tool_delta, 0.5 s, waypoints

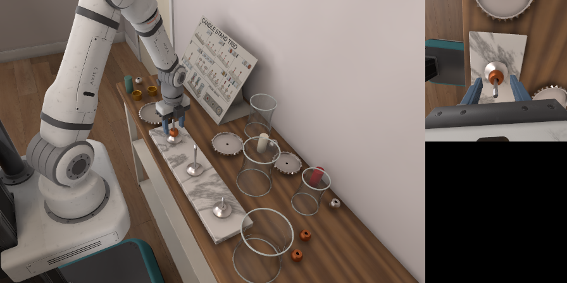R -94 777 856, 0 100 0, 78 0 62, 54. Base. Camera 865, 4 70 71, 100 -6 0

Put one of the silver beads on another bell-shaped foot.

R575517445501507483500
